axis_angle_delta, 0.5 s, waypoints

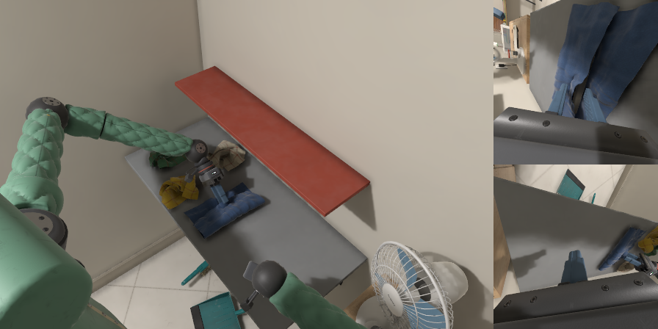R 551 85 123, 23 43 -87, -54 80 25, 0. L 642 449 43, 4 -77 -64, -4 64 -77, 32. Base. Camera 208 -330 1164, 39 57 -72, 82 -57 0

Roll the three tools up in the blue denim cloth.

right position: 0.0 0.0 0.0
left position: 0.0 -0.1 -0.1; rotation: -0.68 -0.73 0.09 0.5; gripper: 1.7
base: 0.0 0.0 0.0
